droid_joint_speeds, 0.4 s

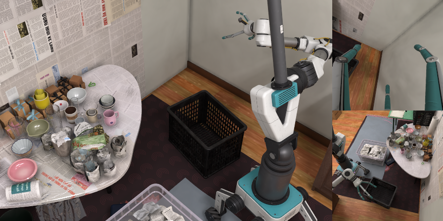R joints 70 70 -48 138 31 -87 146, 707 -364 870, 79 -21 -58, -9 -97 22, 175, tips 0 -96 200, 83 48 200, -83 48 200. Torso joints 116. Base. Camera -689 1167 2251, 57 -42 -71, -60 -80 -1

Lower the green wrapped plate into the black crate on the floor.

[0.00, 0.00, 0.00, 0.00, 0.00, -0.01, 0.00, 0.00, 0.000, 0.000, 0.000, 0.000, 0.000, 0.000, 0.000, 0.000, 0.000, 0.000, 0.034, -0.040, 0.460]
